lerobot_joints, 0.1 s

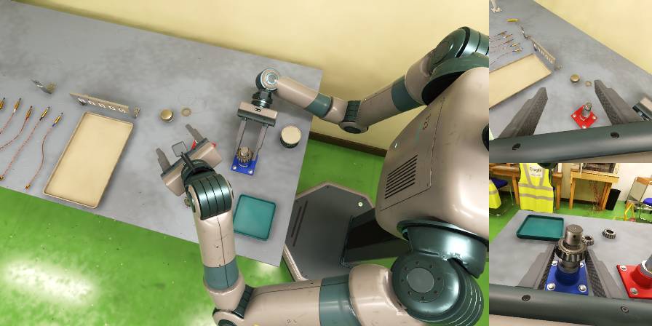R joints 10 8 -4 102 78 -94 113, 497 -29 69, -3 93 -36, 100 2 -2, 55. L joints 41 25 -26 128 -137 90 29, 643 87 305, 64 -50 -58, -51 -85 17, 86. Torso joints 765. Camera 370 320 1000, 12 -32 -94, -94 -34 0
{"right_j1.pos": 10.2, "right_j2.pos": 8.0, "right_j3.pos": -3.7, "right_j4.pos": 102.2, "right_j5.pos": 78.3, "right_j6.pos": -94.0, "right_j7.pos": 112.8, "right_grip.pos": 43, "left_j1.pos": 41.4, "left_j2.pos": 24.6, "left_j3.pos": -25.8, "left_j4.pos": 127.7, "left_j5.pos": -136.7, "left_j6.pos": 89.8, "left_j7.pos": 28.5, "left_grip.pos": 67, "t1.pos": 764.8}

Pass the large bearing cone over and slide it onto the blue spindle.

{"right_j1.pos": 10.0, "right_j2.pos": 8.1, "right_j3.pos": -3.8, "right_j4.pos": 101.3, "right_j5.pos": 78.2, "right_j6.pos": -93.7, "right_j7.pos": 111.8, "right_grip.pos": 35, "left_j1.pos": 41.4, "left_j2.pos": 24.6, "left_j3.pos": -25.8, "left_j4.pos": 127.8, "left_j5.pos": -136.7, "left_j6.pos": 89.8, "left_j7.pos": 28.5, "left_grip.pos": 67, "t1.pos": 764.9}
